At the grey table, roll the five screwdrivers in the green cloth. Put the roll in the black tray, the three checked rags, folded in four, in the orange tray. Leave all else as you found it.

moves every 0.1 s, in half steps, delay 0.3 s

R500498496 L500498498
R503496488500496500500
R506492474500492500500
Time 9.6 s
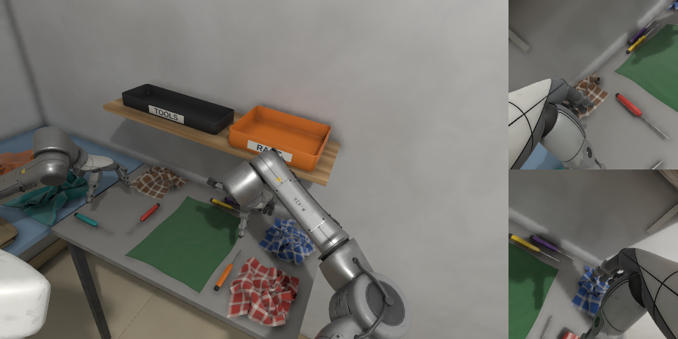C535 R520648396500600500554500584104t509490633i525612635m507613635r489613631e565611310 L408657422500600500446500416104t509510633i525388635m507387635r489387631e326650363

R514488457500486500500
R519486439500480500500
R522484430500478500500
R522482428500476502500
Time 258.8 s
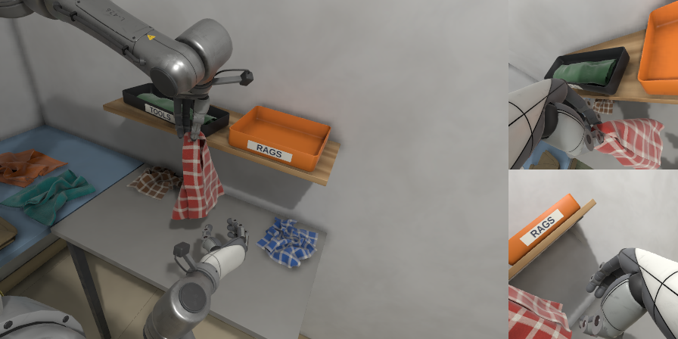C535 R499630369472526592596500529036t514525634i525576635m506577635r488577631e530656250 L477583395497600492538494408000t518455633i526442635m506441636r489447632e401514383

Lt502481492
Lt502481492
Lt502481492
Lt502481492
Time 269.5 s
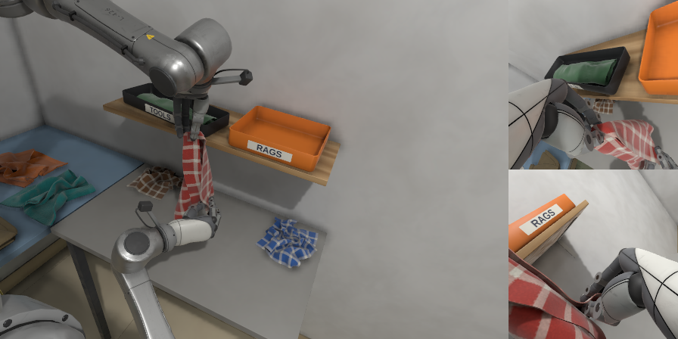C535 R489634393514517598599500486000t517542635i527554636m506552636r489552631e495668284 L477583395497600492538494408000t518455633i526442635m506441636r489447632e401514383

Rt503523491 Lt502481492
Rt503523491 Lt502481492
Rt503523491 Lt502481492
Rt503523491 Lt502481492
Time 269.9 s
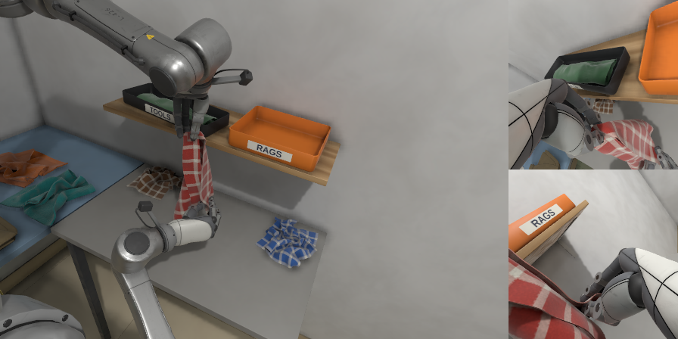C535 R489634393514517598599500486000t517542635i527554636m506552636r489552631e495668284 L477583395497600492538494408000t518455633i526442635m506441636r489447632e401514383

Rt503523491 Lt502481492
Rt503523491 Lt502481492
R500494498496496498500t503523491 L494498499500502500500t502481492
R502490496490492495500t503523491 L490500499500504500500t502481492
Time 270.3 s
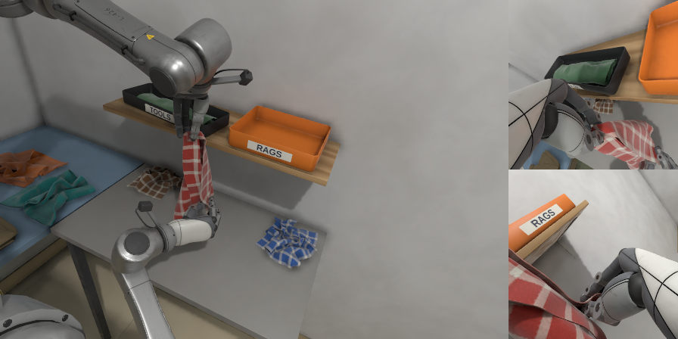C535 R489634393514517598599500486000t517542635i527554636m506552636r489552631e495668284 L477583395497600492538494408000t518455633i526442635m506441636r489447632e401514383

R506484495484486495500t503523491 L484502499498506500500t502481492
R511482493480482494500t503523491 L478504498496508500500t502481492
R511480491479480492500t503523491 L474504500496510500500t502481492
R511478491479480492500t503523491 L474504500496512500500t502481492
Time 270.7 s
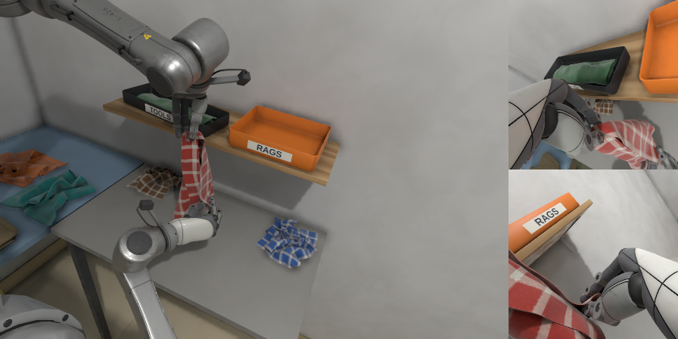C535 R490633392509523597600497492000t517542635i527554636m506552636r489552631e498668284 L475583396496600491535493407000t518455633i526442635m506441636r489447632e399514384

R511478493479482492500t503523491e539484515 L474504500496512500500t502481492
R510478495477482492500t503523491 L474504500496512500500t502481492
R511478493477480492500t503523490 L476504500498510500500t502481492
R511478493477480492500t503523490 L476506498496510500500t502481492
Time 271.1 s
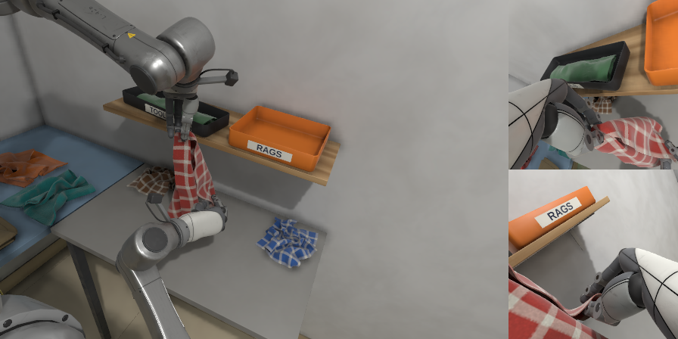C535 R492629391497538593599492506000t517542635i527554636m506552636r489552631e505665285 L470585396496599489528490404000t518455633i526442635m506441636r489447632e392515386

R511478493479480492500t503523490 L474504500496510500500t502481492
R511478493479480492500t503523491 L474504500496512500500t502481492
R509478493477480492500t503523491e542472528 L476506500496512500500t502481492
R507480491476480494500t503523491e540470530 L476510498496512500500t502481492
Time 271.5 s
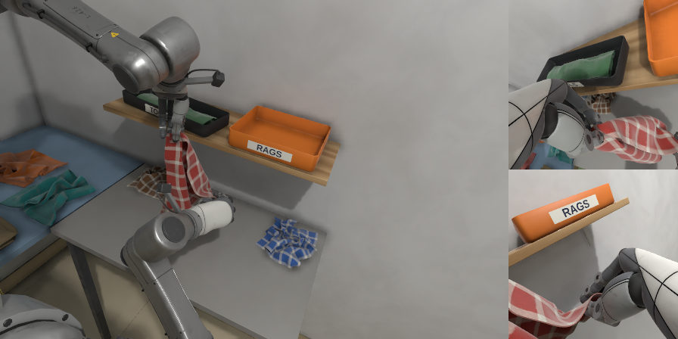C535 R494626389487553584597489522000t517542635i527554636m506552636r489552631e512662289 L466586396495599487520488403000t518455633i526441635m506441636r489447632e386516389

R505482488478482494500t503523491e536474527 L476516496496512500500t502481492
R505484486481482492500t503523491 L476520496496512500500t502481492
R503484486481482492500t503523491 L476520496496512500500t502481492
R503486486479482492500t503523491 L474520496496512500500t502481492
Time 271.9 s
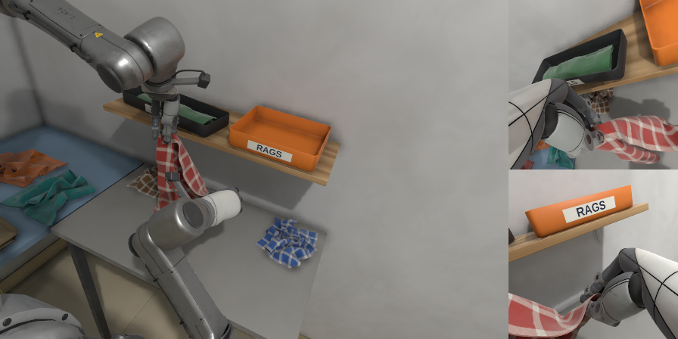C535 R495623387478566572592490537000t517543635i527554636m506552636r489552631e520656294 L461588396494599485512485402000t518455633i526441635m506441636r489447632e379517391

R503486486479482492500t502523491 L476520496494512499500t502481492
R505486486478482494500t502523491 L476520496494512499500t502481492
R503486486478482494500t502523491 L476520496494512499500t502482492
R503486486479482492500t502523491 L476522496496512498500t502482492
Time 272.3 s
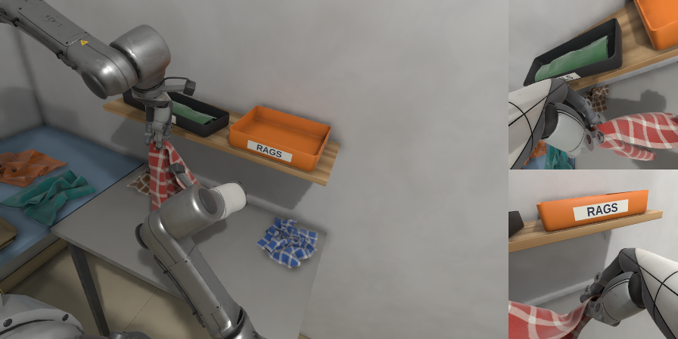C535 R496621384474577558586491550000t517543635i527554636m506552636r489552631e525651299 L456593395493598482503482402000t518455633i526441635m506441636r489447632e373520393

R503486486481482492500t502523491e544456520 L476522496496512498500t502481493
R503484488480482494500t502523491e575432513 L476522496494512499500t502481493
R503486486478482494500t502522491e584420509 L476520496494512499500t502481492
R505486486478482494500t502522491e572424508 L478520496496512500500t502482492
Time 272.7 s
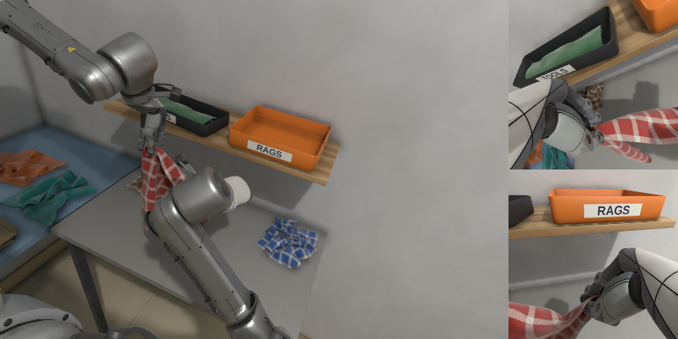C535 R497619381471586543578496562000t517543635i527554636m506552636r489552631e531645304 L452598395492598479494479402000t518455633i526441635m506441636r489447632e367524395

R503488486478482494500t502522491e558432507 L478520496496512500500t502482492
R499488488480482494500t502522491e545438508 L480520494494510499500t502482492
R495492488481480492500t502522491e535444509 L484520495494510497500t502482492
R495494488479480492500t502522491e529446511 L488518495496510498500t502482492
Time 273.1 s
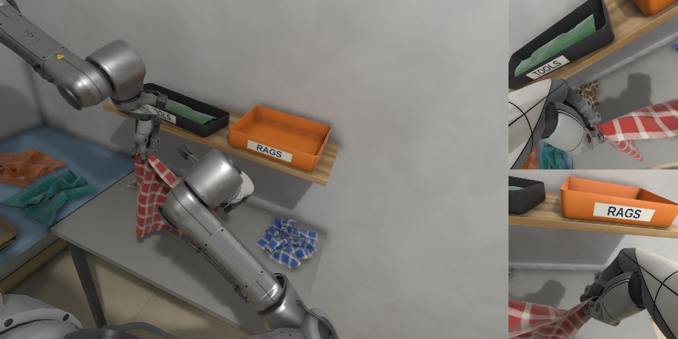C535 R498617378470592526570503572000t517543635i527554636m506552636r489552631e546629306 L447602394490597477486476404000t518455633i526441635m506441636r489447632e361527396

R493496487478480494500t502522491e529444509 L490518495496510498500t502482492
R493496487478480494500t502522491e529438509 L489520493494510499500t502482492
R493496489478480494500t502522491e527436510 L491520493494510497500t502482492
R493496489479480492500t502522491e525432510 L490518495496510498500t502482492
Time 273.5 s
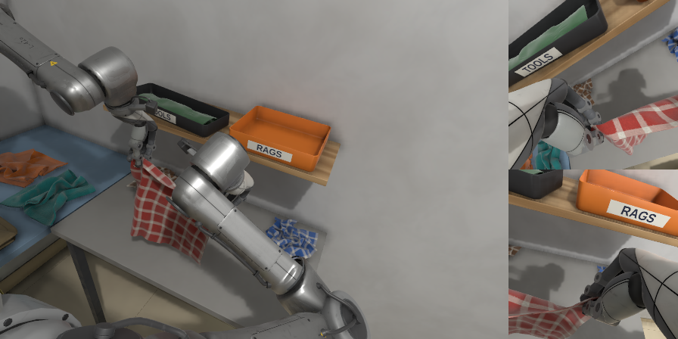C535 R497616375473596505558512581000t517543635i527554636m506552636r489552631e552618307 L444607394489596474478472407000t518455633i526441635m506441636r489447632e357531397

R493496487479480492500t502522491e523432510 L488518495496510498500t502482492
R493496487478482494500t502522491e519432510 L490518495494510497500t502482492
R493496487478482494500t502522491e515436511 L490518495494510499500t502482492
R493496489478482494500t502522491e511436513 L490518495496510500500t502482492
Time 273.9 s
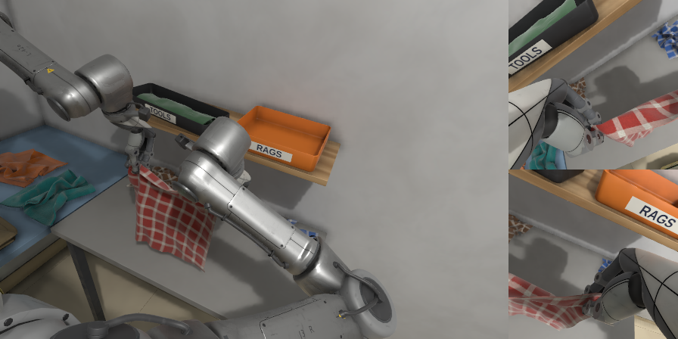C535 R496616372478597489549520585000t517543635i527554636m506552636r489552631e558604309 L443611393488595472471469409000t518455633i526441635m506441636r489447632e354534398

R493498489482484494500t502522491e507450511 L491516493496508498500t502482492
R495496492486488497500t502522491e503462508 L492512495496506498500t502482493
R497498494492492497500t502522491e502482504 Lt502482493
Rt502522491 L498500498t502482493
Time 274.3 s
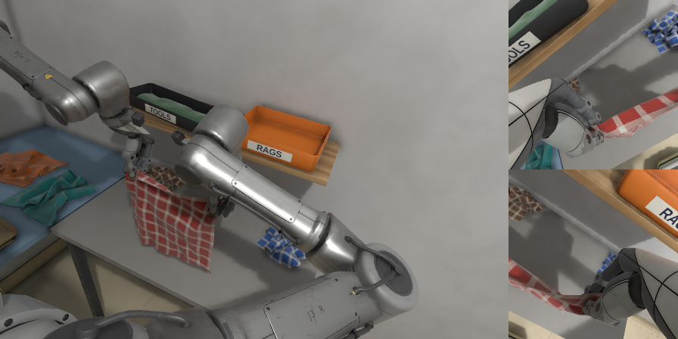C535 R495616370485595472539531587000t517543635i527554636m506552636r489552631e560591312 L441615392487594469465467412000t518455633i526441635m506441636r489447632e351537399

Rt502522491 Lt502482492
Rt502522491 Lt502482492
Rt502522491 Lt502482492
Rt502522491 Lt502482492
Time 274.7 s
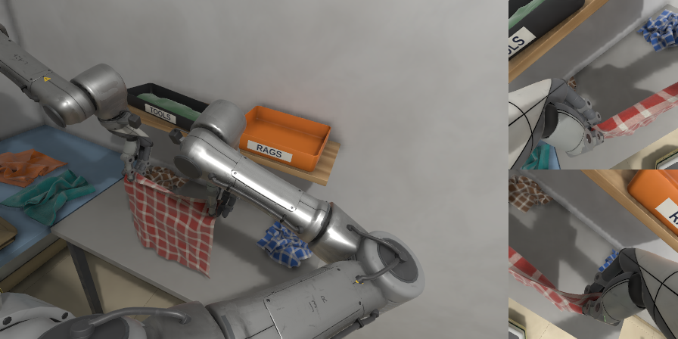C535 R495616369487594469536534587000t517543635i527554636m506552636r489552631e560589313 L441616392487594468464466413000t518455633i526441635m506441636r489447632e351538399

Rt502522491 L500498498t502482492
Rt502522491 L502498498t502482492
Rt502522491 Lt502482492
Rt502522491 Lt502482492
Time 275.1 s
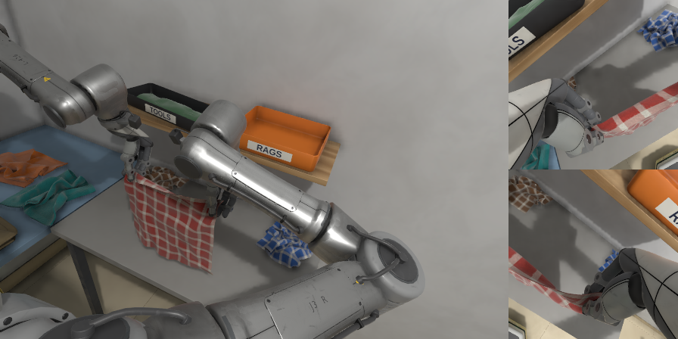C535 R495616369487594469536534587000t517543635i527554636m506552636r489552631e560589312 L441616392487594468464466413000t518455633i526441635m506441636r489447632e351538399

Rt502522491 Lt502482493
Rt502522491 Lt502482493
Rt502522491 Lt502482492
Rt502522491 Lt502482492
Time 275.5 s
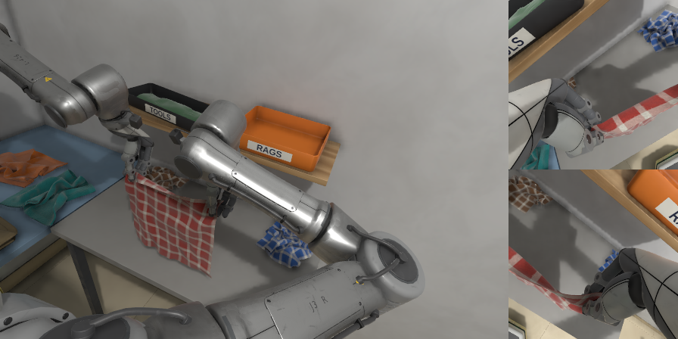C535 R495616369487594469536534587000t517543635i527554636m506552636r489552631e560589312 L441616392487594468464466413000t518455633i526441635m506441636r489447632e351538399

Rt502522491 Lt502482492
Rt502522491 Lt502482492
Rt502522491 Lt502482492
Rt502522491 Lt502482492
Rt502522491 Lt502482493
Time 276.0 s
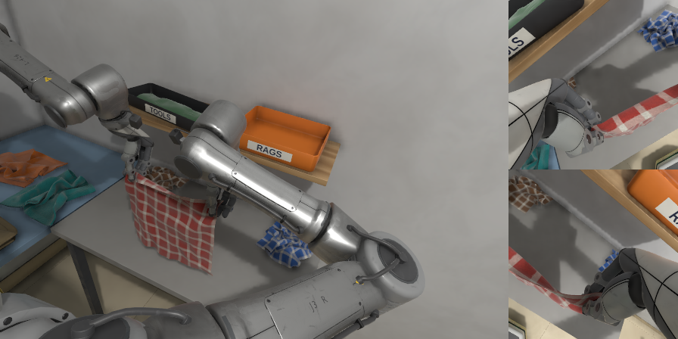C535 R495616369487594469536534587000t517543635i527554636m506552636r489552631e560589312 L441616392487594468464466413000t518455633i526441635m506441636r489447632e351538399

R498500498t502522491 L498502498t502482493
R498506496t502522491e504494496 L498510498t502482492
R498516496t502522491e509488491 L496520496t502482492
R501524494t502522491e509482489 L496532496502500500500t502482492
R501528494502500500500t502522491e512482483 L494540495t502482492
R499532494t502522491e509490485 L494546495t502482492
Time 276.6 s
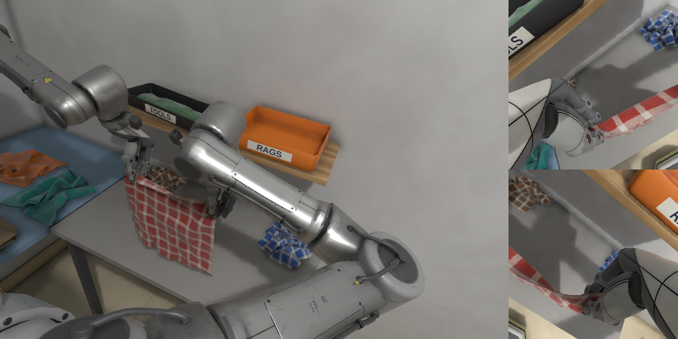C535 R494617369487594469536534587000t517543635i527554636m506552636r489552631e561587312 L441617392487594468464466413000t518455633i526441635m506441636r489447632e351539399

R500530496502500498500t502522491e505504490 L496542498502500498500t502482492
R502530502504500498500t502522491e501518494 L498540502504500498500t502482493
R505528510504500498500t502522491e498520498 L501534510504500498500t502482493
R508526519506500499500t502522491 L506528521504500496500t502482492
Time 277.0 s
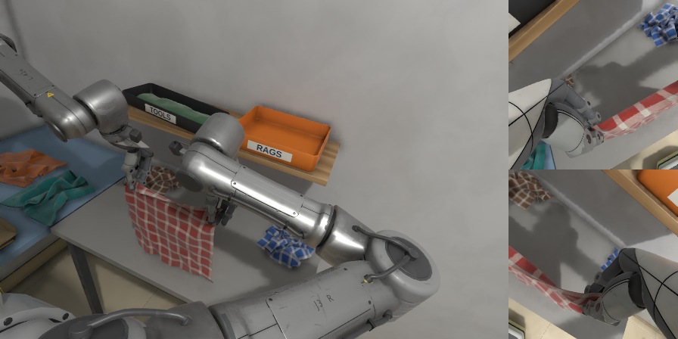C535 R495623368487594469536533587000t517543635i527554636m506552636r489552631e563585309 L440625391487594469464467413000t518455633i526441635m506441636r489447632e352545401

R510526525506500499500t502522491 L510526525506500497500t502482492
R512524527506500497500t502522491 L512524527506500497500t502482492
R512524527506500497500t502522491 L510524527506500497500t502482492e512516505
R512524527508500497500t502522491 L510524529508500497500t502482492e512518505
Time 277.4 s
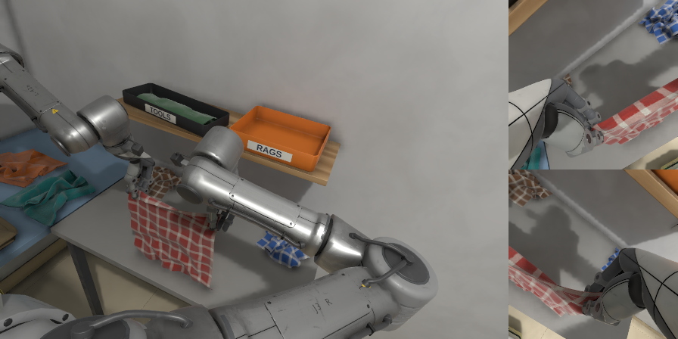C535 R496629371488595472537530588000t517543635i527554636m506552636r489552631e562589308 L441633395489595472463470412000t518455633i526441635m506441636r489447632e353550403

R512526529508500497500t502522491 L512526529508500497500t502482492
R514528529508500497500t502522491 L513528531508500497500t502482493
R513528531510500497500t502522491 L513528533510500497500t502482493
R513528533510500495500t502522491 L511528533510500495500t502482492
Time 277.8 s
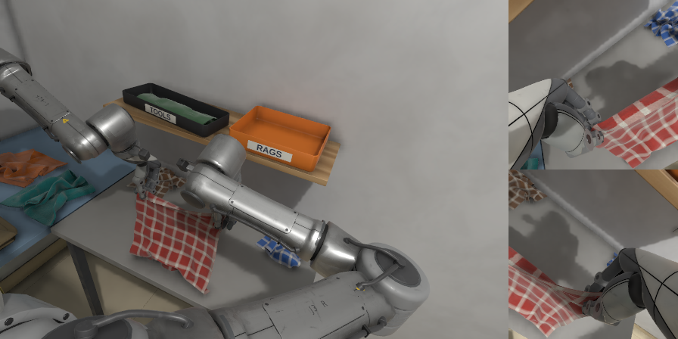C535 R499635378490597477537525589000t517543635i527554636m506552636r489552631e561593309 L444638401490597477462475411000t518455633i526441635m506441636r489447632e355554404

R513530533510500495500t502522491 L511530533510500495500t502482492
R513532531510500495500t502522491 L511532533510500495500t502482492
R513536531512500497500t502522491e488540497 L513536531510500495500t502482492
R513538531512500497500t502522491e488542495 L514538529510500495500t502482492
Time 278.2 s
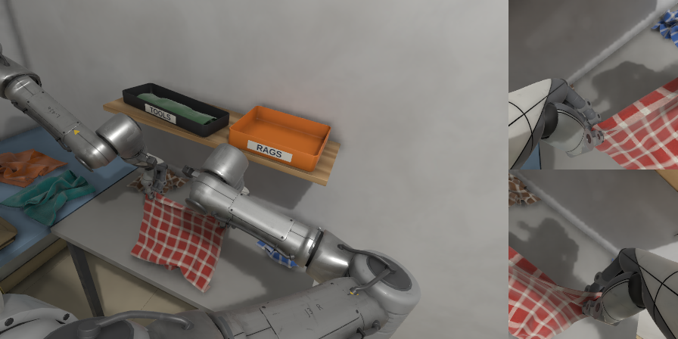C535 R502641385493598482538519591000t517543635i527554636m506552636r489552631e560597309 L447644408493598483462481410000t518455633i526441635m506441636r489447632e357561405

R514540529512500495500t502522491 L512540529510500495500t502482492
R512542529512500495500t502522491 L511542531512500495500t502482493
R512540527510502495500t502522491 L510540527512500495500t502482493
R508538521510502495500t502522491 L508538521510500495500t502482493e512536501
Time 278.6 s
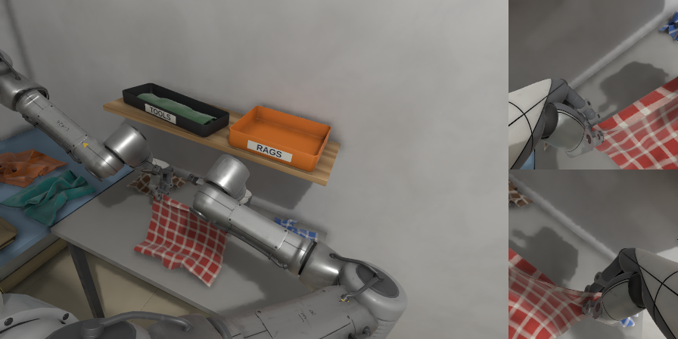C535 R505649392495599490538511592000t517543635i527554636m506552636r489552631e558604308 L450652415495599489461488409000t518455633i526441635m506441636r489447632e359568406

R505534512512500495500t502522491 L505534514510500495500t502482492
R502532504512500497500t502522491 L502532504510500495500t502482492
R500528498508500497500t502522491 L498528498508498495500t502482492
R498520496506500497500t502522491 L498520498508498497500t502482492
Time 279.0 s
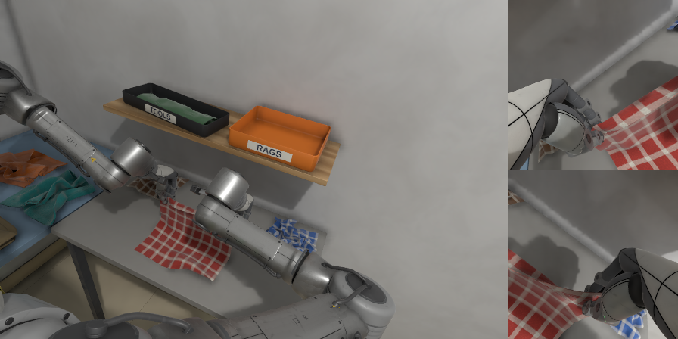C535 R507657398499600497539503592000t517543635i527554636m506552635r489552631e556610307 L453661421498600497461496408000t518455633i526441635m506441636r489447632e361575406

R498514496506500499500t502522491 L498512498506500497500t502482492
Rt502522491 L498506498t502482492
Rt502522491 Lt502482492
Rt502522491 L498498498t502482492
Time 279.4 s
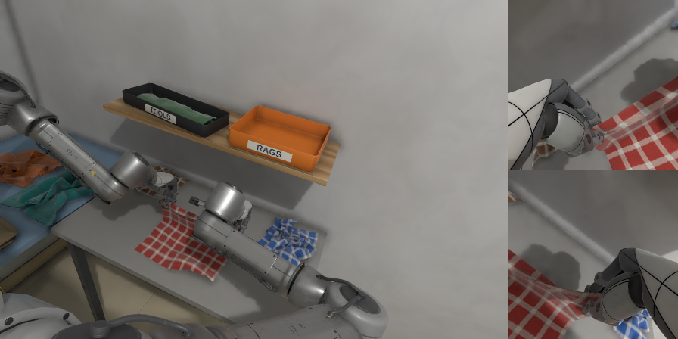C535 R507663398501600502539497592000t517543635i527554636m506552635r489552631e555615305 L453666422501600503461503408000t518455633i526441635m506441636r489447632e360581406

Rt502522491 Lt502482493
R502498502t502522491 L500498502t502482493
R505498512500500498500t502522491 L503498508t502482492
R510496525502500498500t502522491 L508496519502500498500t502482492
R515494537504500496500t502522491 L511496531506500499500t502482492e514500501
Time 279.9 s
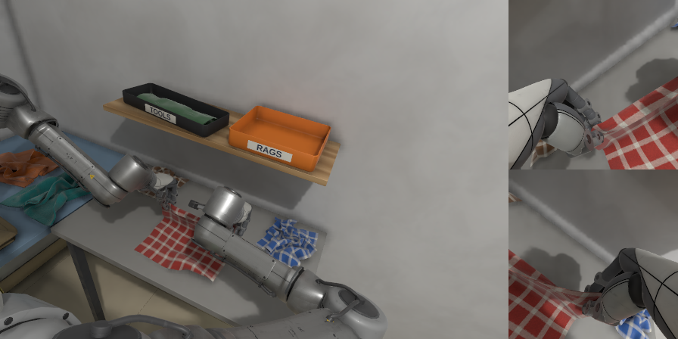C535 R507663398501600504539496592000t517543635i527554636m506552635r489552631e555615305 L453667422502600503461504408000t518455633i526441635m506441636r489447632e360582406

R520494546506500497500t502522491 L515496537506500499500t502482492e518500502
R520494550508500497500t502522491 L516496542506500497500t502482492e518502502
R518496544508500499500t502522491 L515496537506500497500t502482492
R513498531508500497500t502522491 L510498527508500497500t502482492
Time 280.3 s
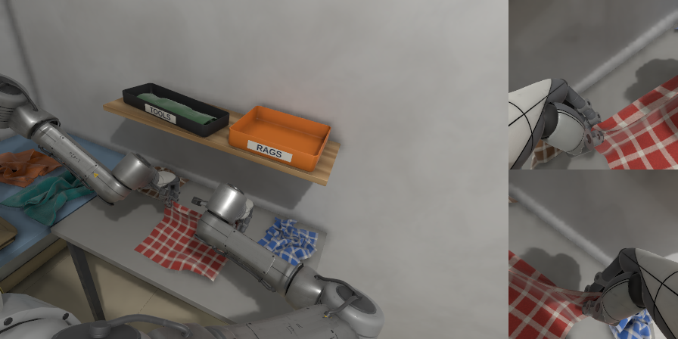C535 R510663405503600505539494592000t517543635i527554636m506552635r489552631e554614308 L455666427502600506461506408000t518455633i526441635m506441636r489447632e362582406

R508500519508500497500t502522491 L505500514508500497500t502482493
R502504504506500497500t502522491 L500504502506500497500t502482493
R498502498t502522491 L498504496504500498500t502482492
R498502496504500498500t502522491 Lt502482492
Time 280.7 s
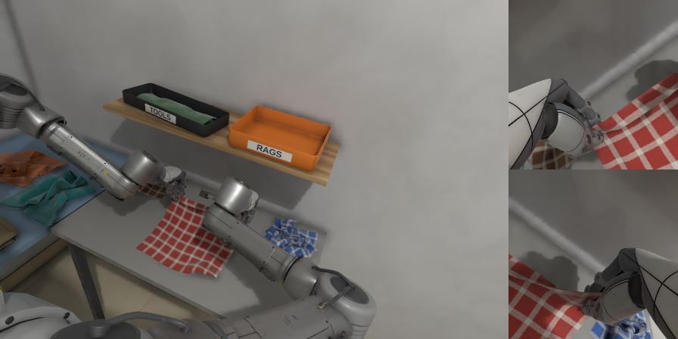C535 R514663413504599510539489592000t517543635i527554636m506552635r489552631e552615310 L458666434504599510461511408000t518455633i526441635m506441636r489447632e364583406

Rt502522491 Lt502482492
R498500496500500500500t502522491 L498498498t502482492
Rt502522491e501492506 Lt502482492
Rt502522491 Lt502482492
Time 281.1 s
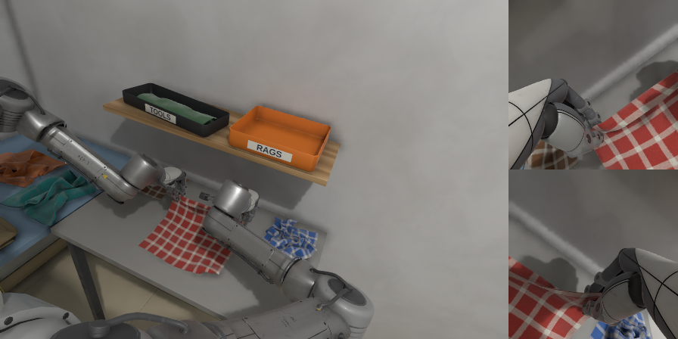C535 R514664414506599513539486591000t517543635i527554636m506552635r489552631e552616310 L458667434505599512461514409000t518455633i526441635m506441636r489447632e363584406

R500498498t502522491 Lt502482492
R502498502502500500500t502522491 L500498500502500498500t502482493
R505498508504500498500t502522491 L501498506504500498500t502482493
R507498517506500497500t502522491 L505498514506500499500t502482492
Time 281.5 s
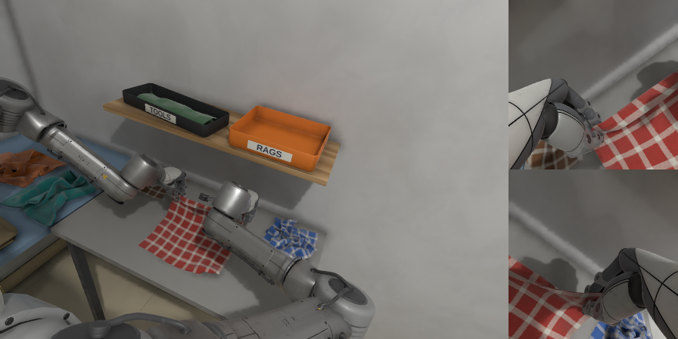C535 R514664414505599513539486591000t517543635i527554636m506552635r489552631e552615310 L458667434505599512461514409000t518455633i526441635m506441636r489447632e363584406

R512498527508500497500t502522491 L508498523508500497500t502482492
R513498531508500497500t502522491 L510500525510500495500t502482492
R512498527508500497500t502522491 L508498521508500495500t502482492
R507498517506500497500t502522491 L505498514506500497500t502482492
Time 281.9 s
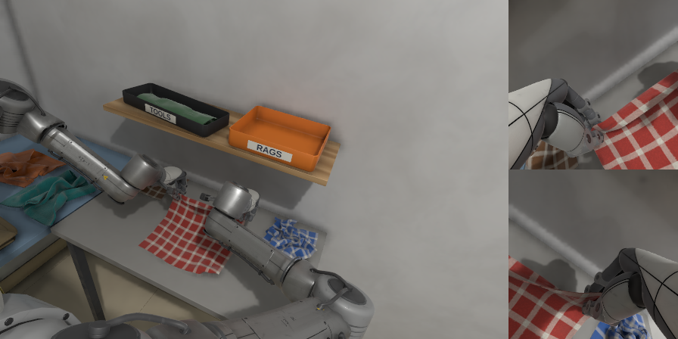C535 R515664416507599516538483591000t517543635i527554636m506552635r489552631e551616311 L459667436506599515462517409000t518455633i526441635m506441636r489447632e364586406

R503498506504500498500t502522491 Lt502482492
Rt502522491 L500498500502500500500t502482492
Rt502522491 L498498498t502482493e506498501
Rt502522491 Lt502482493e506498501
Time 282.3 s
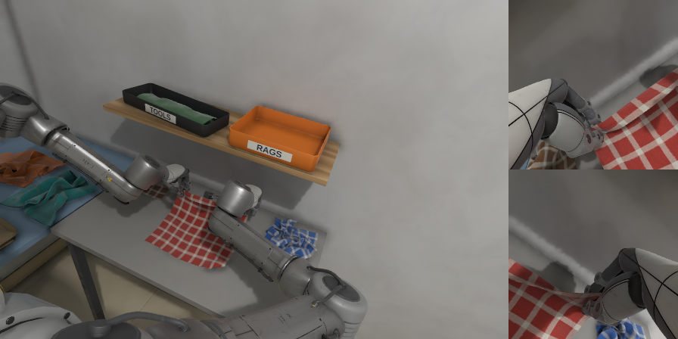C535 R517664422509598520538478590000t517543635i527554636m506552635r489552631e550617312 L461667441509597520462522410000t518455633i526441635m506441636r489447632e364588405

R498498498t502522491 Lt502482492
Rt502522491 Lt502482492
R500498500t502522491 L500498500t502482492
R505498510502500498500t502522491 L502498504502500498500t502482492
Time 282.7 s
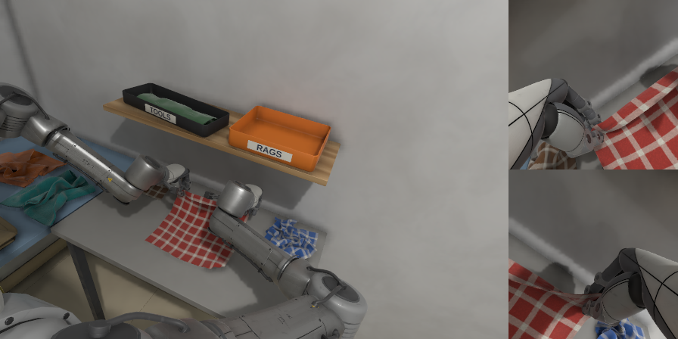C535 R517664422509597521538478590000t517543635i527554636m506552635r489552631e550617312 L461667441509597521462523410000t518455633i526441635m506441636r489447632e365588406

R508498519504500498500t502522491 L503498508504500498500t502482492
R508498521504500498500t502522491 L503498510504500498500t502482492
R505496510504500498500t502522491 L501498506504500498500t502482492
R493494483t502522491 L495494488t502482492
R484494458502500498500t502522491e512502481 L488492471t502482493e492496501
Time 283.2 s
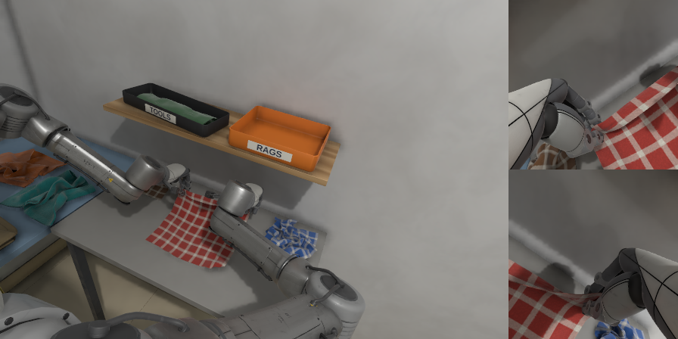C535 R519664425509597522538476589000t517543635i527554636m506552635r489552631e549617313 L462667442509597522462524411000t518455633i526441635m506441636r489447632e365588405

R479492446t502522491 L483490464t502482493
R479494446t502522491 L485490465t502482492
R478494448t502522491 L485492467t502482492
R482496456t502522491 L488494473t502482492
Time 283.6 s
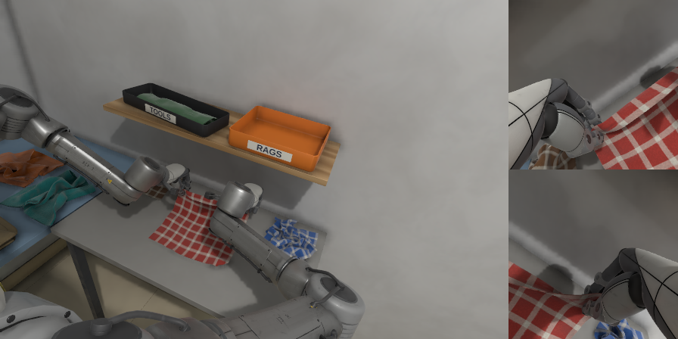C535 R517663421510597524537474589000t517543635i527554636m506551635r489552631e551618310 L460666440510597524462526411000t518455633i526441635m506441636r489447632e363588405

R488496475t502522491 L491496483t502482492
Rt502522491 L497498494t502482492
Rt502522491 Lt502482492
R500500498t502522491 Lt502482492
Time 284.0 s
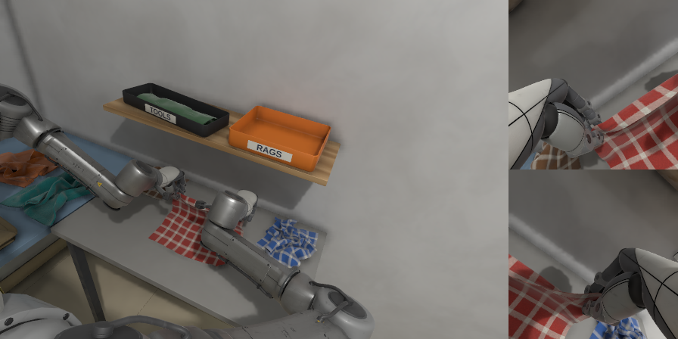C535 R513662412510596524537474589000t517543635i527554636m506551635r489552631e552619305 L458665434510597524462526411000t518455633i526441635m506441636r489447632e361588405

Rt502522491 Lt502482493
Rt502522491 Lt502482493
R500498496t502522491 Lt502482492
Rt502522491 Lt502482492
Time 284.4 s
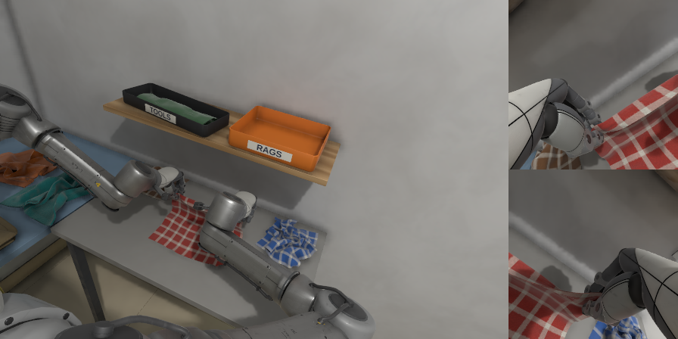C535 R513662411510597524537474589000t517543635i527554636m506551635r489552631e553619305 L458665434510597524462526411000t518455633i526441635m506441636r489447632e361588405

Rt502522491 Lt502482492
Rt502522491 Lt502482492
Rt502522491 Lt502482492
Rt502522491 Lt502482492
R497502490t502522491 L497502492502500500500t502482492
R492510481502500498500t502522491 L493508485502500498500t502482492
R487518467506500499500t502522491e502516480 L490518475504500498500t502482493e498518496
R482524458506500499500t502522491 L487524469506500497500t502482493e498522496
R482528454506500497500t502522491 L487526465508500497500t502482492e499530494
